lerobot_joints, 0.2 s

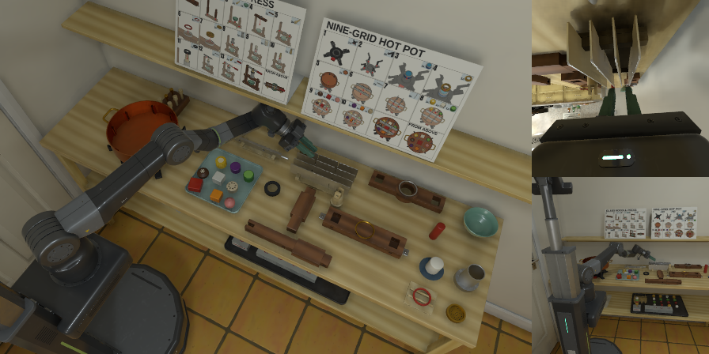R joints 22 87 18 -61 63 -88, 771 -510 103, 0 -85 -53, 100 1 0, 18. Torso joints 441. Base. Camera -94 -762 1336, 48 24 -85, 45 -89 0
{"j1.pos": 22.1, "j2.pos": 87.3, "j3.pos": 17.9, "j4.pos": -61.1, "j5.pos": 63.2, "j6.pos": -88.3, "grip.pos": 16, "t1.pos": 441.0, "forward.pos": 0.0, "left.pos": 0.0, "turn_left.pos": 0.0}

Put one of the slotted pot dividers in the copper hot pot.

{"j1.pos": 21.6, "j2.pos": 87.5, "j3.pos": 19.5, "j4.pos": -62.4, "j5.pos": 62.6, "j6.pos": -85.9, "grip.pos": 16, "t1.pos": 441.0, "forward.pos": 0.0, "left.pos": 0.1, "turn_left.pos": 0.0}
